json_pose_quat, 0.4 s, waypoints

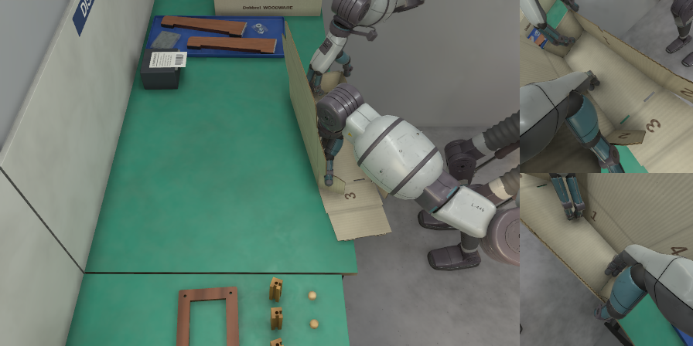R 628 -101 860, -32 -18 -93, 85 38 -36, 83, tips 21 9 153, 30 108 155, 7 117 155. L 684 223 840, 13 38 -91, 0 92 39, 119, tips 21 44 130, 31 -159 131, 7 -157 133. Base. Camera 850 945 1790, 0 -59 -80, -100 0 0
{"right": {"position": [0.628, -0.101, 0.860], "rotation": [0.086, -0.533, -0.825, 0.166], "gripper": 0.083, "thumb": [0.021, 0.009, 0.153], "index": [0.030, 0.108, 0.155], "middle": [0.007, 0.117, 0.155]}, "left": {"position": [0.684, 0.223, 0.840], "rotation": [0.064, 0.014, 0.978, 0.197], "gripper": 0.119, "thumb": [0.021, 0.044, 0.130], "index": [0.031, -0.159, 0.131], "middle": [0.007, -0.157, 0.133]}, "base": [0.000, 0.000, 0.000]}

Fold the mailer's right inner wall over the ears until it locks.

{"right": {"position": [0.648, -0.100, 0.887], "rotation": [0.125, -0.507, -0.828, 0.203], "gripper": 0.062, "thumb": [0.022, 0.018, 0.153], "index": [0.030, 0.097, 0.155], "middle": [0.006, 0.102, 0.154]}, "left": {"position": [0.683, 0.233, 0.820], "rotation": [0.060, 0.019, 0.962, 0.267], "thumb": [0.021, 0.045, 0.130], "index": [0.032, -0.143, 0.141], "middle": [0.008, -0.158, 0.134]}}
